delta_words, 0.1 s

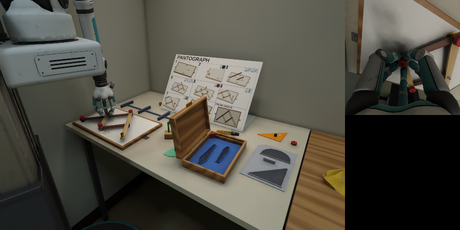R -360 435 962, 0 100 0, 39 0 -92, 28, tips 0 -21 146, 19 -10 146, 16 16 146, -10 20 146, -22 -3 146. Base. Camera 1266, -1 43 90, 100 2 0

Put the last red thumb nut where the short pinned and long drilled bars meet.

R right 0 open 2t500498500i502501500m499502500r498499500l500497500 B500500500
